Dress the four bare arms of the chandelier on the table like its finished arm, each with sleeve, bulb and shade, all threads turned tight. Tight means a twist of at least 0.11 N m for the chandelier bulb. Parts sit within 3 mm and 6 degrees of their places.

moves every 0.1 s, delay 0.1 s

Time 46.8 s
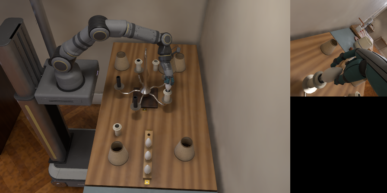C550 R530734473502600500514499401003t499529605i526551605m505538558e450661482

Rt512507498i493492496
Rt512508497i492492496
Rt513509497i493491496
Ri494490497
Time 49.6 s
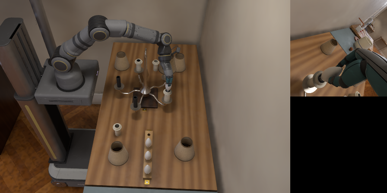C550 R529734474502600499514499401013t513522605i512557605m505538558e450661482

Rt498497500i502504500
R500500499t491499500i508501500
Rt485504500i514496500
Rt485507499i515493500
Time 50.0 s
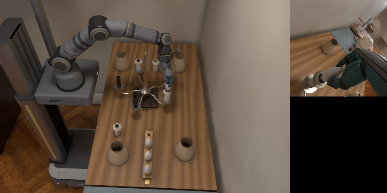C550 R530734474502600500514499401019t511518605i514561605m505538558e450661482

Rt491509499i509492499
Rt501511500i501490499
Rt508512500i494488497
Rt510512499i493488497
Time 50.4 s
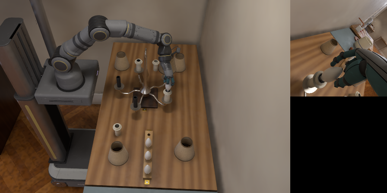C550 R530734474502600500514499401009t497525604i528554605m505538558e450661482

Rt510507500i494491497
Rt510506499i494492497
Rt511506499i493492497
Rt512507498i493492496
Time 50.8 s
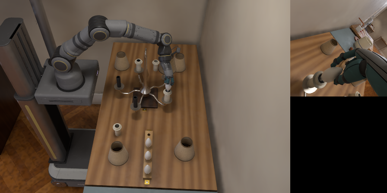C550 R530734473502600499514499401004t500528605i525552605m505538558e450661482

Rt512508497i493491496
Rt512510497i493491496
Rt511511497i494490497
Rt510512497i496489497
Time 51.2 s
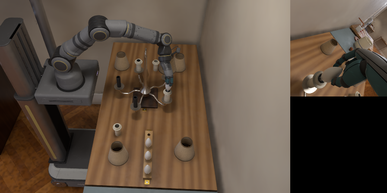C550 R529734473502600499514499401011t506523605i518555605m505538558e450661482

hold
Rt504498500i498502500
Rt503496500i499505500
Rt501496500
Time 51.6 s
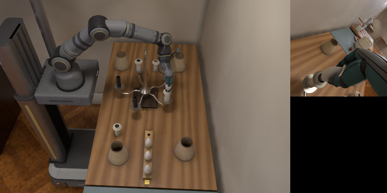C550 R529734474502600499514499401013t512522605i513557605m505538558e450661482

Rt494498500i505503500
Rt487502500i512498500
Rt483506499i515494500
R500500499t488508499i512492500
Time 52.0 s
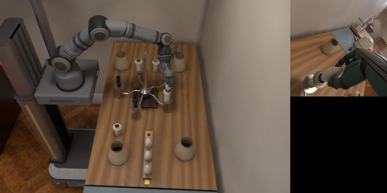C550 R530734474502600500514499401019t508518606i517561605m505538558e450661482

Rt496510499i504491499
Rt505512500i496489498
Rt510513499i493488496
Rt511507500i494491497
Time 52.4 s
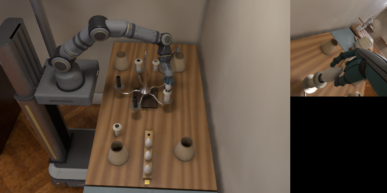C550 R530734473502600500514499401004t498528605i527552605m505538558e450661482

Ri494492497
Rt511506499i494492497
Rt511507499i493492497
Rt512508497i493492496
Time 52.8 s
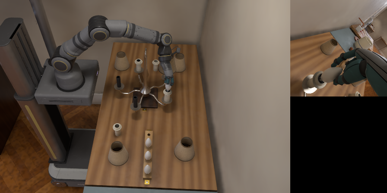C550 R530734473502600500514499401005t501527605i525552605m505538558e450661482

Rt512509497i493491496
Rt512511496i494490496
Rt511512497i495490497
hold
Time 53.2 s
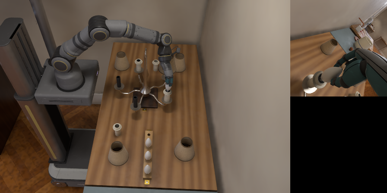C550 R529734473502600500514499401012t507523605i517556605m505538558e450661482

Rt505500500i498502500
Rt503497499i499505500
Rt501496499i499505500
Rt497497500i503503500
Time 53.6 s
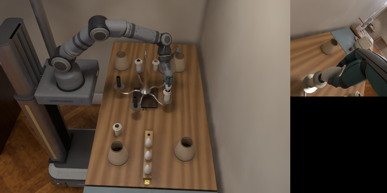C550 R529734474502600500514499401015t513520605i512558605m505538558e450661482

Rt490500500i510500500
Rt485505500i515495500
Rt485508499i514493500
Rt492509500i507492500
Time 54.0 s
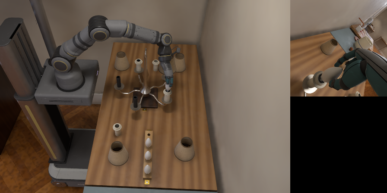C550 R530734473502600500514499401018t505519605i521560605m505538558e450661482

Rt502511500i499490499
Rt509513500i494488497
Rt511509500i493490497
Rt510507500
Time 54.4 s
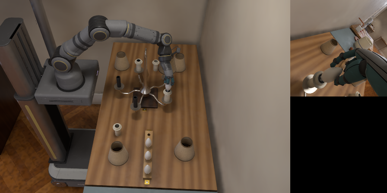C550 R530734473502600500514499401004t499528605i527552605m505538558e450661482

Rt510506499i494492497
Rt511507499i494492497
Rt511508498i493492496
Rt512509497i493492496
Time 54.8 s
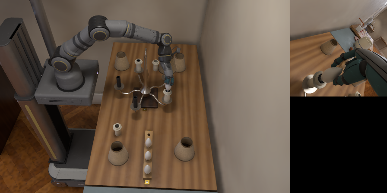C550 R530734473502600500514499401006t502526605i524553605m505538558e450661482

Rt512510497i493491496
Rt512511496i495490496
Ri496489497
Rt505500499i497501500
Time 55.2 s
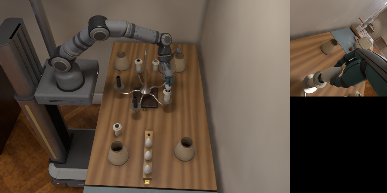C550 R529734473502600500514499401012t508523605i517556605m505538558e450661482

Rt503498500i498504500
Rt502496500i499505500
R500500499t500497500i501504500
R500501499t493499500i507502500
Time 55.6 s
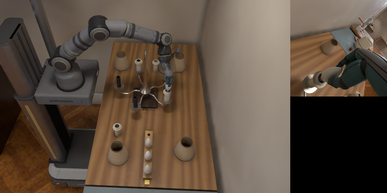C550 R530734473502600500514499401016t513520605i513558605m505538558e450661482

Rt487503500i513497500
Rt484507500i515493500
Rt489508500i510492500
Rt498510500i502491499
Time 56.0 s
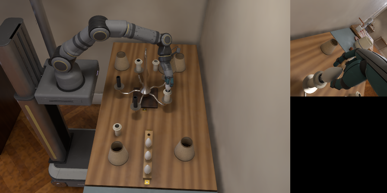C550 R530735473502600500514499401016t502520605i524559605m505538558e451661482

Rt507512500i495489498
Rt510513499i492488496
Rt510507500i494491498
Rt510507499i494492497
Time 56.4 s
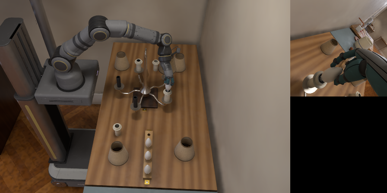C550 R530735473502600500514499401004t499528605i527551605m505538558e451661482

Rt511507499i494492497
Rt511508498i493492496
Rt512509497
Rt512510497i494491496
